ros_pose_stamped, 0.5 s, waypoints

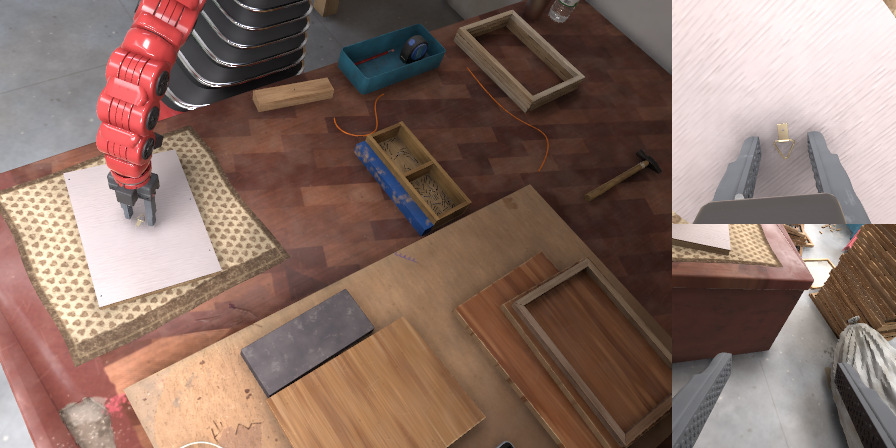R 455 -46 199, 49 68 -55, 87 -40 28, 80. L 446 525 33, 0 0 -100, 67 -74 0, 36. Camera 624 1158 1042, -43 -36 -83, -81 55 19
right_pose: {position: {x: 0.4547, y: -0.0458, z: 0.1991}, orientation: {x: -0.702, y: -0.532, z: -0.452, w: 0.140}}
right_gripper: {position: 0.0800}
left_pose: {position: {x: 0.4460, y: 0.5248, z: 0.0329}, orientation: {x: 0.934, y: 0.358, z: 0.001, w: 0.000}}
left_gripper: {position: 0.0360}

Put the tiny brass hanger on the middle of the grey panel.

right_pose: {position: {x: 0.4546, y: -0.0457, z: 0.1991}, orientation: {x: -0.702, y: -0.532, z: -0.452, w: 0.140}}
left_pose: {position: {x: 0.4459, y: 0.5248, z: 0.0529}, orientation: {x: 0.934, y: 0.358, z: 0.000, w: 0.000}}
